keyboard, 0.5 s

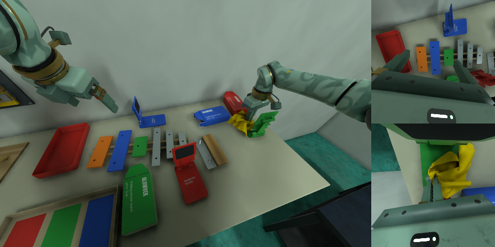R 298 395 431, 1 100 0, -90 1 -44, 3. L -261 211 286, -2 93 38, 99 8 -15, 110. Base. Camera 1239, 0 71 71, 100 0 0

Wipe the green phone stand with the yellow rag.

R> a28 f1 s14 z2
